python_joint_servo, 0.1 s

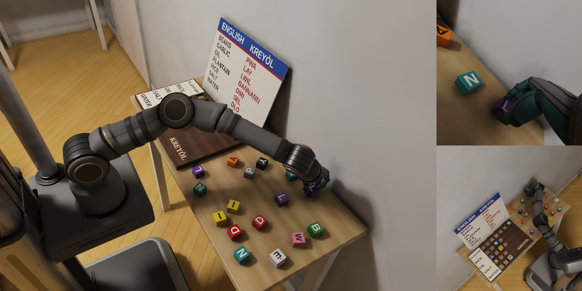R joints 5 65 -54 61 -95 -56 111, 614 -259 31, 0 0 -100, 100 2 0, 26, tips 13 21 104, 17 59 105, 3 59 105. Torso joints 468. Base. Camera 102 -632 755, 34 64 -69, 88 -47 0
arm.servo_j([0.087, 1.134, -0.936, 1.071, -1.660, -0.976, 1.936])
arm.gripper.move(0.026)
arm.move_thumb(0.013, 0.021, 0.104)
arm.move_index(0.017, 0.059, 0.105)
arm.move_middle(0.003, 0.059, 0.105)
torso.move(0.468)
base.move(0.000, 0.000, 0.000)

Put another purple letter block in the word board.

arm.servo_j([0.083, 1.102, -0.961, 1.056, -1.690, -1.011, 1.976])
arm.gripper.move(0.011)
arm.move_thumb(0.014, 0.032, 0.102)
arm.move_index(0.018, 0.051, 0.103)
arm.move_middle(0.003, 0.054, 0.104)
base.move(0.000, 0.000, -0.001)
